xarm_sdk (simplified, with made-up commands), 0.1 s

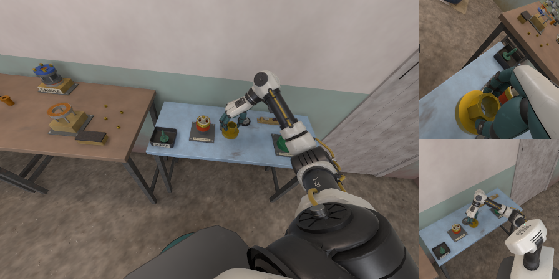R 479 -401 134, 0 0 -100, 29 96 0, 38, tips 15 21 124, 24 75 125, 6 74 125, -10 41 57, -22 41 52. Base. Head -30 45. Camera 136 -46 656, 49 -35 -80, -49 -87 7
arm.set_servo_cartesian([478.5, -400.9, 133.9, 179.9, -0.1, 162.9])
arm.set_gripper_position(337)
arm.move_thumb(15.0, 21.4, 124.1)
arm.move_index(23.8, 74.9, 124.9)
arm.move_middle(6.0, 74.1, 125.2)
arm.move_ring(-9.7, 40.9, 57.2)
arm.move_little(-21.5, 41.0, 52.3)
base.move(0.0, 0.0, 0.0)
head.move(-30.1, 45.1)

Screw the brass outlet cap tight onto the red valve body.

arm.set_servo_cartesian([507.2, -383.2, 164.3, 179.8, -0.1, 163.4])
arm.set_gripper_position(207)
arm.move_thumb(16.5, 41.1, 119.2)
arm.move_index(22.7, 64.5, 123.0)
arm.move_middle(5.5, 62.8, 121.9)
arm.move_ring(-9.7, 41.5, 56.5)
arm.move_little(-21.5, 41.9, 50.4)
base.move(0.1, 0.0, 0.0)
